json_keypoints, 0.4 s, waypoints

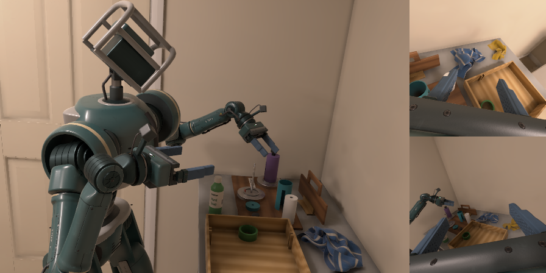R 335 -203 1269, 56 83 -7, 83 -56 -1, 110. L 430 391 1101, 77 -33 -55, -33 -94 9, 72. Base. Camera 602 -992 1619, -28 90 -33, 95 32 7
{"right": {"points": [268.4, -301.8, 1277.3, 281.6, -166.2, 1269.8, 389.3, -239.0, 1268.1]}, "left": {"points": [337.4, 430.0, 1166.6, 414.3, 347.6, 1104.8, 445.0, 434.0, 1096.4]}, "base": [0.0, 0.0, 0.000]}

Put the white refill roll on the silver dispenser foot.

{"right": {"points": [268.9, -302.0, 1277.2, 282.0, -166.3, 1269.7, 389.7, -239.2, 1268.0]}, "left": {"points": [391.7, 411.8, 1100.1, 471.8, 361.8, 1012.8, 468.5, 453.5, 1005.9]}, "base": [-0.2, 0.0, 0.000]}
